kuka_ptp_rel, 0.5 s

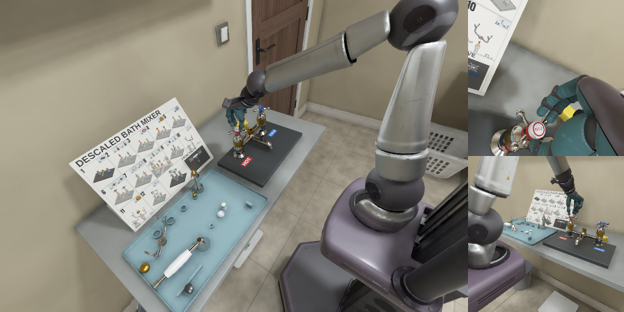R joints 38 22 45 104 -49 31 50, 579 -20 999, 1 1 -100, 97 -24 1, 29, tips 15 25 125, 23 69 126, 6 68 126, -10 41 64, -22 39 58. Torso joints 632. Base. Camera 121 470 1504, 50 -50 -71, -76 -65 -9

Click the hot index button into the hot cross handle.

PTP_REL {A1 0.53, A2 0.01, A3 0.73, A4 -0.13, A5 -0.05, A6 0.37, A7 -0.05}
GRIP(16.8)
SET_thumb({thumb_x 0.3, thumb_y 6.9, thumb_z 0.5})
SET_index({index_x -0.5, index_y -6.0, index_z 0.5})
SET_middle({middle_x 0.0, middle_y -6.1, middle_z 0.0})
SET_ring({ring_x 0.1, ring_y -0.9, ring_z 1.2})
